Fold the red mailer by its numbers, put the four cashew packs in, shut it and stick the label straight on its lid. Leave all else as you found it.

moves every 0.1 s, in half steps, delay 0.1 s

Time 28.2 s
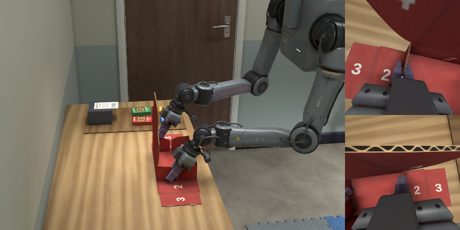C525 R487719659453588493485500599000e592676706 L497734603442581491485500599008e614677580

hold
R507508505
R515480527496500499500
R523454553492500499500 L507512495
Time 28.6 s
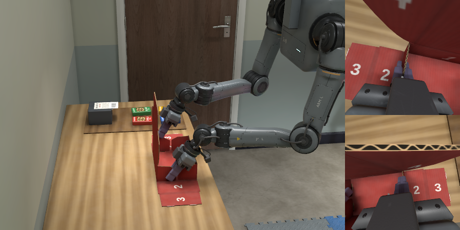C525 R488718661453588492485501599000e595677707 L497734603442581491485500599007e614677580

R512462579490500500500
R498492597487500502500
R495514605487500502500
R493524604490500500500
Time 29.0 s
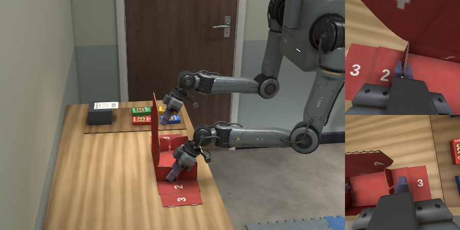C525 R489714681452586484485510598000e605678699 L497734603442581491485500599007e614677580

R492536600490502500500e489492461
R491548592490502500500e476494489 L506512499
R494564574490502500500e473496505
R495570550489500502500
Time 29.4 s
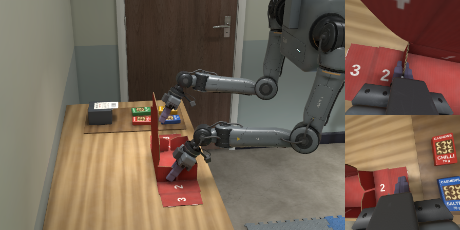C525 R487724701452585477485518597000e601676694 L497734603442581491485500599007e614677580

R500548524
R501516508
hold
hold
